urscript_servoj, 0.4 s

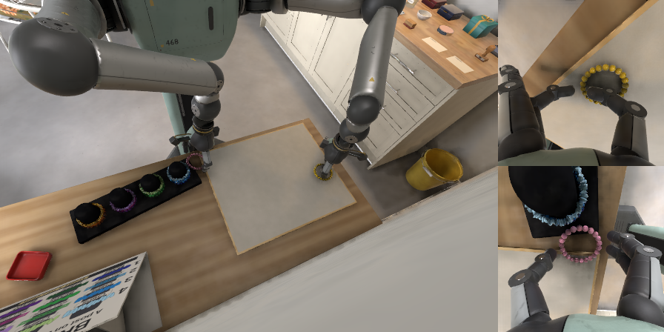R joints 108 7 -118 125 -70 4 14, 356 -77 37, 2 -20 -98, -99 -14 1, 78, tips 0 -49 145, 23 47 147, 0 47 147, -23 101 131. L joints 107 43 -130 93 -69 11 -90, 531 349 19, -8 9 -99, 68 -72 -12, 16, tips 0 18 129, 23 -96 135, 0 -16 131, -23 -100 131. Torso joints 737. Base. Camera 780 -141 713, -42 28 -86, 40 91 9
servoj([1.8836, 0.1304, -2.0545, 2.1808, -1.2288, 0.0780, 0.2530]) # right
rq_move(98) # right
set_thumb([0.000, -0.049, 0.145]) # right
set_index([0.023, 0.047, 0.147]) # right
set_middle([0.000, 0.047, 0.147]) # right
set_ring([-0.023, 0.101, 0.131]) # right
servoj([1.8684, 0.7515, -2.2610, 1.6178, -1.2024, 0.1885, -1.5684]) # left
rq_move(222) # left
set_thumb([0.000, 0.018, 0.129]) # left
set_index([0.023, -0.096, 0.135]) # left
set_middle([0.000, -0.016, 0.131]) # left
set_ring([-0.023, -0.100, 0.131]) # left
set_torso([0.737])
set_base([0.000, 0.000, 0.0000])

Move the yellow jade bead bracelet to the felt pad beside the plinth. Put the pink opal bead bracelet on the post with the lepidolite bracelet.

servoj([1.8628, 0.1256, -2.0705, 2.1745, -1.2220, 0.0522, 0.2517]) # right
rq_move(149) # right
set_thumb([0.000, -0.036, 0.145]) # right
set_index([0.023, 0.037, 0.147]) # right
set_middle([0.000, 0.037, 0.147]) # right
set_ring([-0.023, 0.103, 0.128]) # right
servoj([1.8465, 0.7467, -2.2644, 1.5989, -1.1845, 0.1793, -1.5767]) # left
rq_move(251) # left
set_thumb([0.000, 0.012, 0.129]) # left
set_index([0.023, -0.102, 0.129]) # left
set_middle([0.000, -0.007, 0.130]) # left
set_ring([-0.023, -0.102, 0.129]) # left
set_base([0.000, 0.000, -0.0002])
